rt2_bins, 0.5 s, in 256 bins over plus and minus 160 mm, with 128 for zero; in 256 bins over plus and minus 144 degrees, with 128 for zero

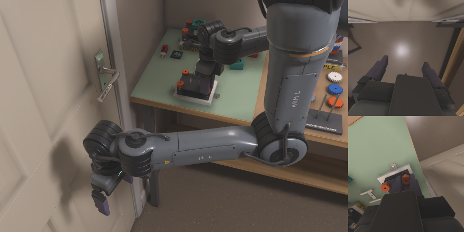R 299 -101 63, 0 0 -100, 3 100 0, 24. L 330 380 71, 0 0 -100, 0 -100 0, 94. Base. Camera -23 729 852, 33 -61 -72, -88 -47 0

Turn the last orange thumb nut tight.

0 129 128 128 128 128 128 162 128 128 128 128 128 128 0 128 128 128
